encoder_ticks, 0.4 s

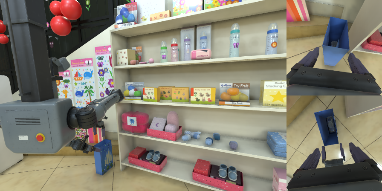R joints 104 20 -114 92 -70 13 5, 509 -104 395, 0 1 -100, -39 -92 0, 94. L joints 66 18 -118 104 9 -64 -85, 472 -63 265, 74 -32 -59, -39 -92 0, 94. Torso joints 15. Base. Camera -754 -651 937, 98 10 -15, 9 -99 -5
3235,2277,747,3098,1252,2196,2100,94,2802,2254,704,3226,2152,1320,1077,94,15,0,0,2048

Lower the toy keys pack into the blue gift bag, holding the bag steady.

3240,2280,751,3105,1247,2200,2104,94,2846,2282,661,3346,2195,1243,1068,94,15,0,0,2048
